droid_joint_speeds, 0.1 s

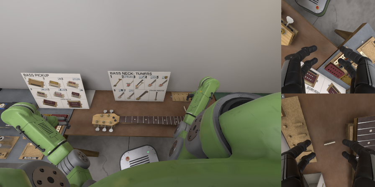R joints 49 -11 44 79 121 147 -84, 334 -488 81, 0 0 -100, -91 41 0, 78, tips 18 -51 147, 18 43 145, -18 45 146, -18 -42 144. L joints 35 -24 71 67 116 153 14, 386 410 139, 0 0 -100, -39 92 0, 55, tips 19 36 147, 18 -36 147, -18 -36 147, -18 35 147. Torso joints 832. Base. Head -16 57. Camera 99 -20 786, 52 -15 -84, -28 -96 0

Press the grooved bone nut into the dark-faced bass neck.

[-0.02, 0.05, -0.18, 0.12, 0.04, -0.04, 0.58, 0.52, 0.000, 0.025, -0.023, 0.000, -0.041, -0.043, 0.000, -0.043, -0.060, 0.000, 0.038, -0.036, 0.00, 0.00, 0.00, 0.00, 0.00, 0.00, 0.00, 0.56, 0.000, 0.000, 0.000, 0.000, 0.000, 0.000, 0.000, 0.000, 0.000, 0.000, 0.000, 0.000, 0.000, 0.000, 0.000, 0.00, 0.00, 0.00]
